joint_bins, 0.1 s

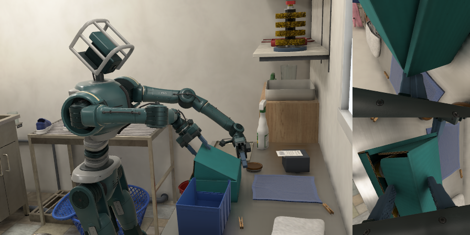R joints 91 5 -105 103 48 -83 14, 469 58 1027, 64 1 -77, 77 2 64, 57. L joints 84 19 -138 40 -158 -50 151, 650 117 948, 26 -80 -54, 0 56 -83, 0. Torso joints 490. Base. Camera 805 -1575 1598, -26 94 -24, 97 25 -6

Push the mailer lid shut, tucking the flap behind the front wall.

127 130 134 124 143 131 118 154 128 128 128 128 128 128 128 3 128 128 128 128
